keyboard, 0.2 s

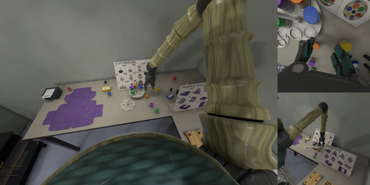R 102 661 636, -1 100 0, 95 1 32, 62. Base. Camera 780, 0 76 65, 100 0 0

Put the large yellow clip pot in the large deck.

> d45 f2 w11
